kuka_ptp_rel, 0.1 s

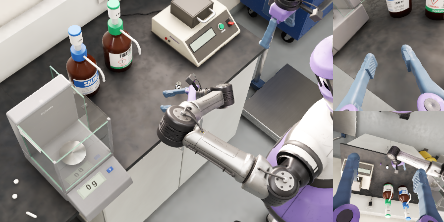R joints 162 0 -111 61 -18 111 -119, 308 10 510, 0 0 -100, 0 100 0, 100. L joints 100 18 -122 108 -141 106 131, 553 186 82, 73 56 -38, 60 -80 -2, 48. Torso joints 218. Camera -91 896 1541, 36 -40 -85, -71 -70 3

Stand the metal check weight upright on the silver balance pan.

R: PTP_REL {A1 0.02, A2 0.04, A3 0.00, A4 0.05, A5 0.01, A6 -0.01, A7 0.01}
L: PTP_REL {A1 -0.55, A2 -1.78, A3 0.02, A4 0.24, A5 -1.69, A6 -1.11, A7 -0.36}
